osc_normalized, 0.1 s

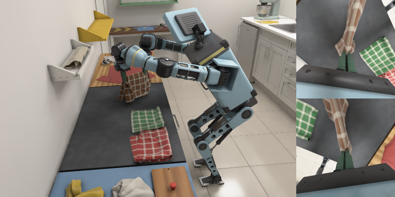R 518 -19 988, 12 5 -99, 62 -79 3, 3. L 656 87 987, -7 -7 -99, -62 78 -1, 4. Base. Camera 577 1551 1600, -4 -88 -46, -100 7 -4

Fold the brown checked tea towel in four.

[0.058, -0.033, 0.002, 0.000, 0.003, 0.104, 0.99, 0.009, 0.025, 0.006, -0.007, -0.008, 0.104, 1.00, 0.000, 0.000, 0.000]
